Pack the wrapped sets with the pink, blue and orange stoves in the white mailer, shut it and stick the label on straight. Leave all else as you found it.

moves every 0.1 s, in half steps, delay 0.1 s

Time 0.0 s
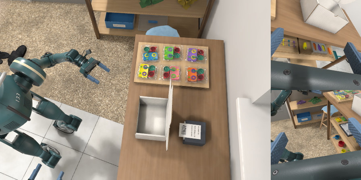C566 R394774275531516594595487471110e318810234 L445796401583524449461460417110e343829449

hold
R500494500 L500494500
R500480500e500482500 L500480500e502482500
R500464500e500464500 L500464500e500464500
R500452500e500454500 L500452500e500454500
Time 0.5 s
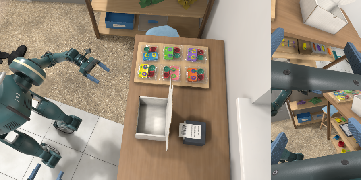C566 R394769275531516594595487471110e318806234 L445791401583524449460460417110e344825450

R500454500e500454500 L500454500e500454500
R500462500e498458502 L500462500e496456499
R500476500e498472502 L500476500e493470497
Le496488497
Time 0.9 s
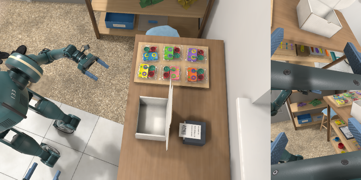C566 R394762275531517594595487471110e318799234 L445784401583524449461460417110e344818450

hold
hold
hold
hold
R500500500 B502501502
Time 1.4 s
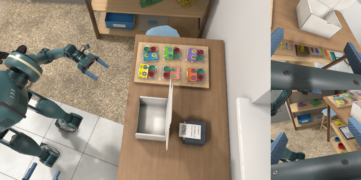C566 R394761275531516594595487471110e318798234 L445783401583524449461460417110e343816449

B509505508
B520512517
B530518526
B539524533
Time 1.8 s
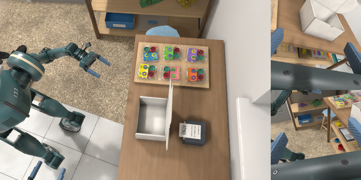C566 R403761278528516595596487474110e325798234 L449783406584524452463460416110e345816450

B546528539
B552532545
B556535549
B558536551
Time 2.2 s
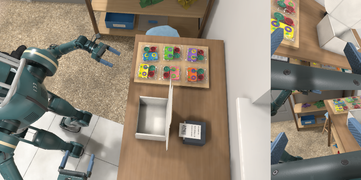C566 R434761292517516597598487485110e360798239 L465783425589524462474460412110e356816456

B558536551
B555535548
B551532545
B546529541
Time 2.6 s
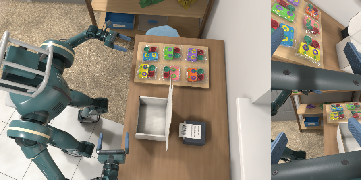C566 R470761315502516599599487500110e404798251 L482783450594524475486460409110e369816465

B539524534
B530518526
B520512518
B510506509
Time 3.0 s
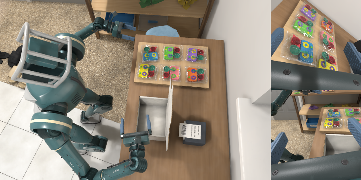C566 R491762332493517598599487509110e434798264 L490784468596524484495460408110e377816473

hold
hold
hold
hold
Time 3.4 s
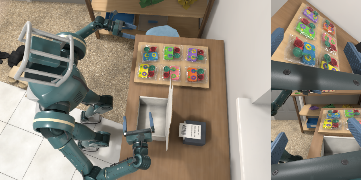C566 R492761333492516598599487510110e438798266 L490783469596524485496460408110e378816474

R503504494498504502500 L502502498502504500500
R505508485495510503500 L505504493506510501500
R507514473491518506500 L512508490511520504500
R509520465486526509500 L515512485517528505500
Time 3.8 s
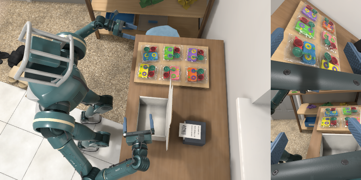C566 R493762331497519598599489506110e437798264 L491784468595525481492463408110e378815475

R510524457484530509500 L518514483519532508500
R513526454484532509500 L518514483519532508500
R513528454484532511500 L520514483521532506500
R513526452482534511500 L518516483521534506500
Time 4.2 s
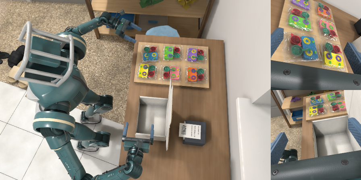C566 R496768321519532593598496482110e426794255 L496787464586535463469477408110e384807486

R512526451482532511500 L518514483519534506500
R512526451484532511500 L516514483519534508500
R512528451484532511500 L518514483521534508500
R512526451484532511500 L517514485521532506500
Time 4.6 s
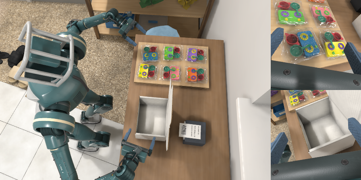C566 R499774310537545582591500459110e417789249 L499790461572546449448488415110e392799495

R511524453484532511500 L515516485521532506500
R509524455484528509500 L515516485519534508500
R507518465488522508500 L515516485519534508500
R505512476493514505500 L515516485519534506500
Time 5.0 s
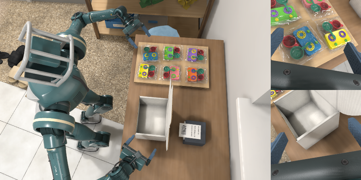C566 R500779302547555569582500443110e411784245 L502793458558557442432495427110e399792500

R502506490496508501500 L517514485519534506500
L517514487521534506500
R500500500 L514514491519530506500
L512512492515526505500
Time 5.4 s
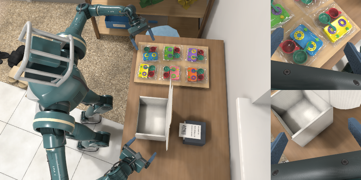C566 R501780300550557565579500439110e409781244 L506796455541568439416501446110e410777505

L512512490515526505500
L514514489517530505500
L516514489521532506500
L516514489521532506500
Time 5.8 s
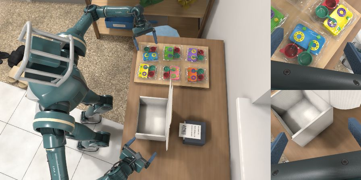C566 R501780300550557565579500439110e409781244 L508799454525577441407502464110e422778502

L516512489521532506500
L516514491519532506500
L514512492517528505500
L509508496513520505500
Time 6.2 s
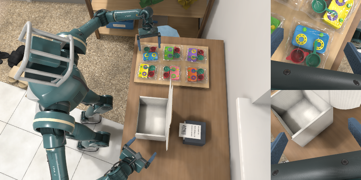C566 R501780300550557565579500439110e409781244 L512802452508586449401501486110e437782495

L507504497508514502500
L504502499504506501500
hold
hold
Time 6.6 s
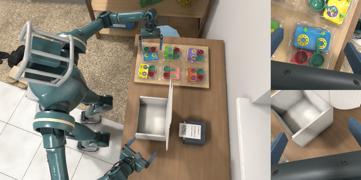C566 R501780300550557565579500439110e409781244 L513802451502588453400500495110e443782492

L499510506
L500522512
L502538523
L503548527500498500500
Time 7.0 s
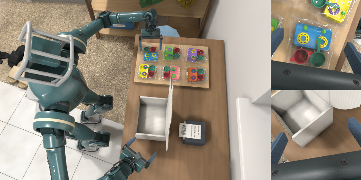C566 R501780300550557565579500439110e409781244 L513805453502588453400500495110e442782492

L501554525
L500552518
L500546510
L499538504
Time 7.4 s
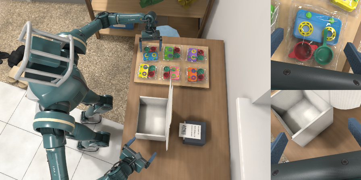C566 R501780300550557565579500439110e409781244 L513816458502588453400500494110e439784493

L500528500
L500520498
hold
L500502500
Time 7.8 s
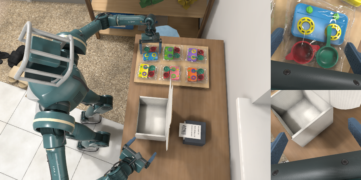C566 R501780300550557565579500439110e409781244 L513822458503588453400500494110e438786493

hold
L500500500500500500460
L500500500500500500460
L500500500500500500460
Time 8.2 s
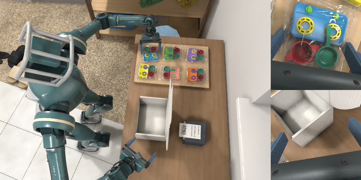C566 R501780300550557565579500439110e409781244 L513822458503588453400500494102e438786493

L500500500500500500490
L500500500500500500490
L500500500500500500490
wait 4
L500484500
L500468498
L499448485
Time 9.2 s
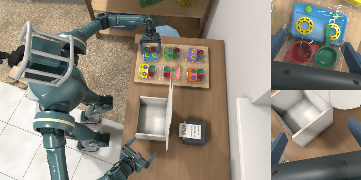C566 R501780300550557565579500439110e409781244 L513821458503588453400500494101e438786493

L496440469
L493446442500504500500
L491462419500506500500
L490472404500506500500e530516471
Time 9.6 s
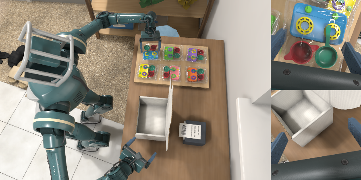C566 R501779300550557565579500439110e409781244 L512810451503588453400500495101e441784492

L489474398
L487474398498504500500
L487474398498506500500
L490474396500506500500
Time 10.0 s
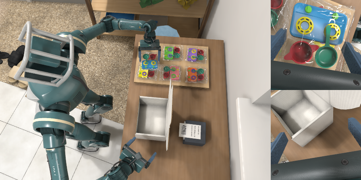C566 R501780300550557565579500439110e409781244 L510803428501588453400500498101e450787484

L490476396500506500500
L489476398500506500500
L489476398
L490476396498504500500
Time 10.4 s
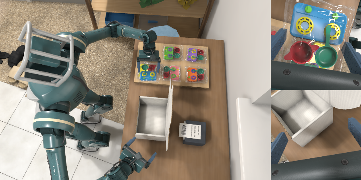C566 R501780300550557565579500439110e409781244 L509799409499589454400500502101e458787475

L490478396498506500500e545498427
L496482395500506500500e542496423
L500488396500506500500e538494420
L504494395
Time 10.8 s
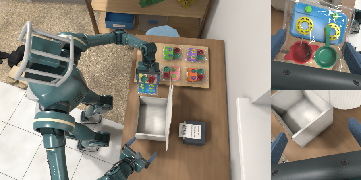C566 R501780300550557565579500439110e409781244 L507795387497588453400500506101e467786461

L506498395498504500500
L509500394498506500500
L509500394
L510502398500502500500
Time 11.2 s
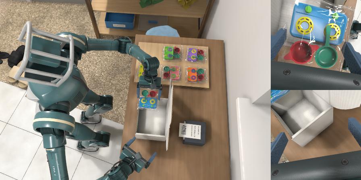C566 R501780300550557565579500439110e409781244 L509794365495588453400500510101e474783443

L510504408500502498500
L508506428
L507504453
L504502478498500500500
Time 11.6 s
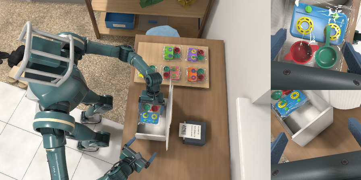C566 R501780300550557565579500439110e409781244 L511795345495589454401500512101e476779427

hold
L500500500
hold
L502502500
L503510496
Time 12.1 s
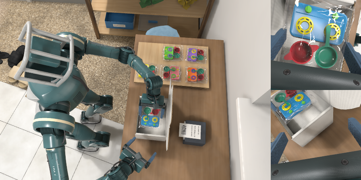C566 R501780300550557565579500439110e409781244 L511795342495588453401500512101e476778425

L503522493
L504540491
L504558491e489532494
L503570493
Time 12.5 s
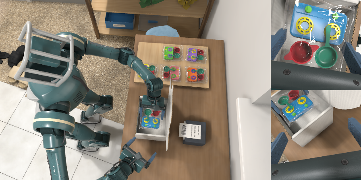C566 R501780300550557565579500439110e409781244 L512801341495588454401500512101e475782424

L503574496
L502572498
L500570500
L500556500
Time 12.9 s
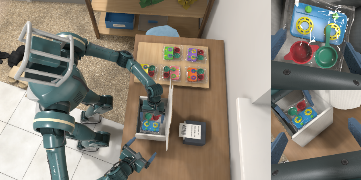C566 R501780300550557565579500439110e409782244 L513815340495588454401500512101e473787424

L500542500
L500524500
L498514500500500500510
L500506500
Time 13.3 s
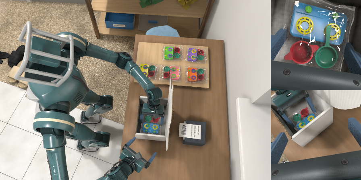C566 R501780300550557565579500439110e409782244 L513824340495588454401500512101e471791425

hold
L500500500
hold
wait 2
L500484502
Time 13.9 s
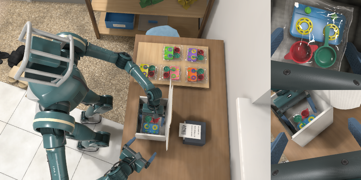C566 R501780300550557565579500439110e409782244 L512825340495588454401500512110e471792425

L501464504
L501434506
L500412508e515466499
L500402512500496500500
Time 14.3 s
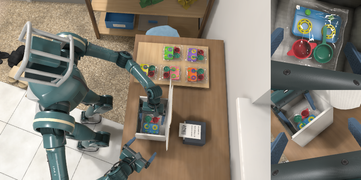C566 R501780300550557565579500439110e409781244 L513815341495588453401500512110e473787425

L500406520500492500500
L503430539500484500500
L501456555500476500500
L503478570498468500500
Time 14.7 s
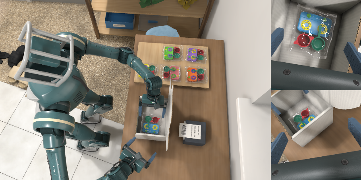C566 R501780300550557565579500439110e409781244 L512799346498588453400501505110e476782428

L504486576498462500500
L503492580498460500500e484520570
L503492580498462500500e479524567
L507496581498462498500
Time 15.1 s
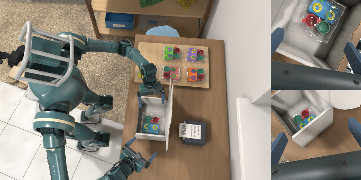C566 R501780300550557565579500439110e409781244 L513795361511587453402501479110e473785443

L511498582500460498500
L517502581500460500500
L524506578498462500500
L528510577498462500500
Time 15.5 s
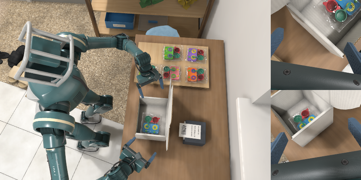C566 R501780300550557565579500439110e409781244 L515795380527586457414502449110e467788459

L530510577498462500500
L532510578498462498500
L531510579498460498500
L530512577498460500500
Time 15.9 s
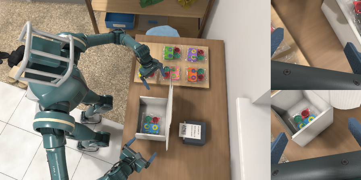C566 R501780300550557565579500439110e409781244 L521797397540585465431502427110e461789469

L532512578498460500500
L537512570500460498500
L543512561500462498500e491506506
L557514544498462500500
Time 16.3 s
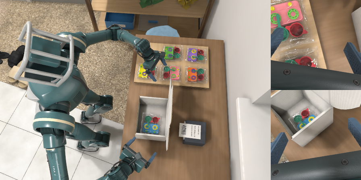C566 R501779300550557565579500439110e409781244 L527799411548584475452502412110e458790474

L568518529498462500500
L572516518498462498500
L569514513498464498500
L555510509500472498500
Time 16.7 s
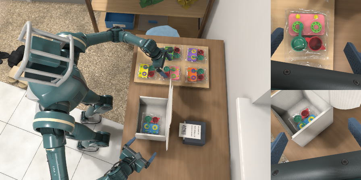C566 R501780300550557565579500439110e409781244 L540802419553584488478500402110e460790469

L538506505500482498500
L518502501
hold
hold
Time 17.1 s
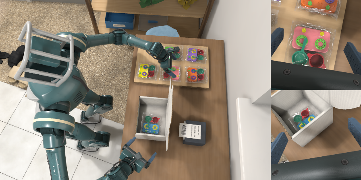C566 R501780300550557565579500439110e409781244 L549803420555583496492500400110e464789464

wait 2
L496510501500498500500
L491520502
L485536505500496500500
L480544506
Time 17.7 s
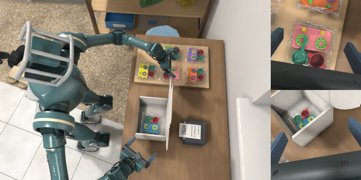C566 R501780300550557565579500439110e409781244 L548805420556583496493500400110e463790465

L483550505500496500500
L489546504
L494542501
L498536500
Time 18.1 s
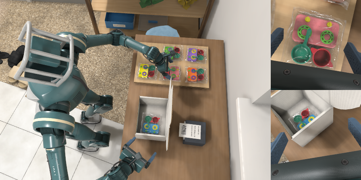C566 R501780300550557565579500439110e409781244 L544815421556583498496500400110e459795467

L500526500
L500516500
L500508500
hold
